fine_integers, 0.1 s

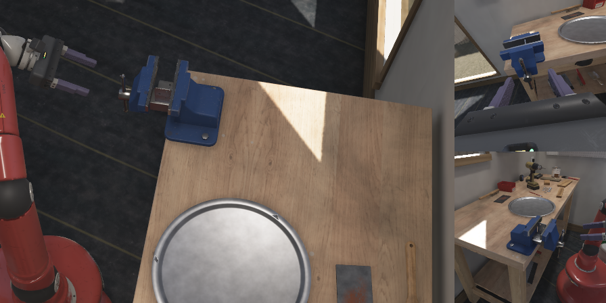R 390 217 1011, 66 -65 -38, -70 -71 0, 70. Camera -5 -658 2435, 34 33 -88, 79 -60 8
38954,21707,101069,21322,-8744,14306,7038

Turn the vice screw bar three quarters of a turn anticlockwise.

done
